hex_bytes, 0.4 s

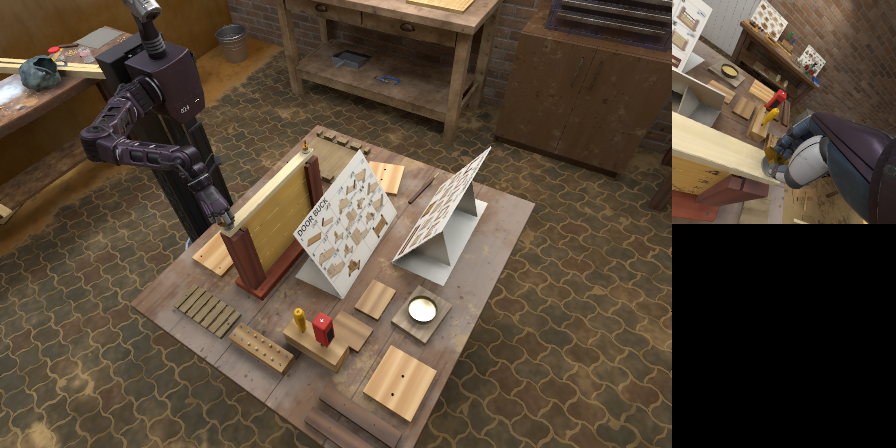R -374 884 767, 2 100 -2, 64 -3 -77, 10, tips 13 25 104, 20 47 105, 6 49 105, -8 33 50, -17 31 48. Base. Camera 1232, -6 77 64, 100 8 0

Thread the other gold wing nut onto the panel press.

7F77F2846800800800FFF800800800800800800800800800800800800800800800800800800
